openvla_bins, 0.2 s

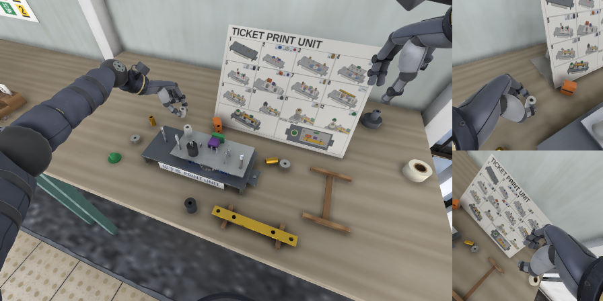R 288 -117 403, 0 64 77, 9 -77 64, 36, tips 15 21 125, 23 72 125, 6 73 125, -10 40 66, -21 39 59. L -149 -135 733, 48 74 48, -49 67 -56, 7, tips 16 -30 124, 17 -61 126, 7 -45 62, -10 -43 56, -22 -41 51. Base. Head 0 50. Camera 1374, -1 -64 -77

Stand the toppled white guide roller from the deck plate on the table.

128 128 128 128 128 128 97 128 128 128 128 128 128 128 128 128 128 128 128 128 128 128 126 127 130 120 128 100 0 128 128 128 128 128 128 128 128 128 128 128 128 128 128 128 128 128 128 128 128
